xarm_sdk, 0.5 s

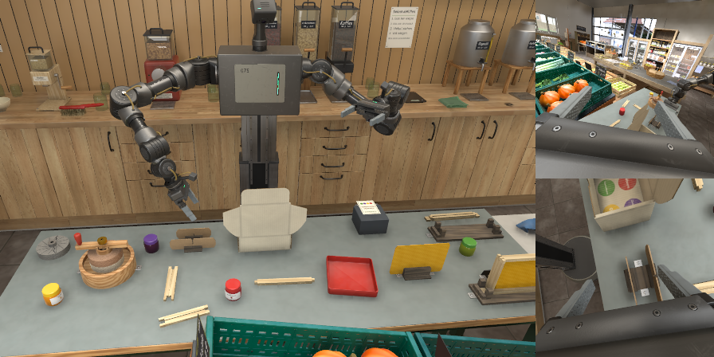R 511 -267 1004, 0 46 -89, 100 5 2, 110. L 500 336 1379, 68 -73 -7, -74 -68 -4, 110. Base. Camera 1799 -37 1910, -86 4 -51, 4 100 1
right.set_servo_cartesian([510.9, -266.8, 1004.5, 178.7, -27.4, 93.4])
right.set_gripper_position(850)
left.set_servo_cartesian([500.5, 336.4, 1378.9, -149.0, -85.3, -78.4])
left.set_gripper_position(850)
base.move(0.0, 0.0, 0.0)

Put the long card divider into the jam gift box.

right.set_servo_cartesian([513.2, -295.7, 999.9, 180.1, -24.0, 93.3])
left.set_servo_cartesian([500.4, 336.3, 1378.8, -148.8, -85.3, -78.6])
